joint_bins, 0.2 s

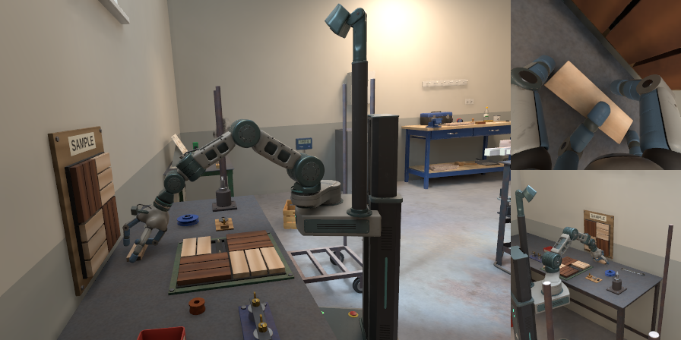R joints -65 41 48 79 3 20 94, 698 376 18, 52 17 -84, 31 -95 0, 155, tips 0 -87 158, 41 0 158, 0 87 158, 13 0 136. Torso joints 543. Base. Camera 98 1352 467, 18 -97 -19, -98 -17 -6

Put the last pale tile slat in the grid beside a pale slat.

128 128 128 128 128 128 128 242 128 132 128 128 128 128 128 126 128 128 128 128 128 128 128 128
